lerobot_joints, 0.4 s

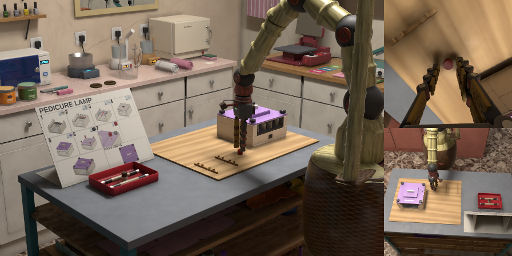R joints 8 15 38 94 1 32 119, 557 -72 50, 1 0 -100, 80 -61 1, 35. Torso joints 264. Base. Camera -692 1731 844, 61 -73 -31, -77 -64 0
{"j1.pos": 8.1, "j2.pos": 15.0, "j3.pos": 38.1, "j4.pos": 93.5, "j5.pos": 0.7, "j6.pos": 32.4, "j7.pos": 118.7, "grip.pos": 26, "t1.pos": 264.2, "forward.pos": 0.0, "left.pos": 0.0, "turn_left.pos": 0.0}

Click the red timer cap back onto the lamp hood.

{"j1.pos": 8.0, "j2.pos": 16.5, "j3.pos": 39.0, "j4.pos": 93.0, "j5.pos": 0.7, "j6.pos": 30.6, "j7.pos": 118.7, "grip.pos": 26, "t1.pos": 264.1, "forward.pos": 0.0, "left.pos": 0.0, "turn_left.pos": 0.0}
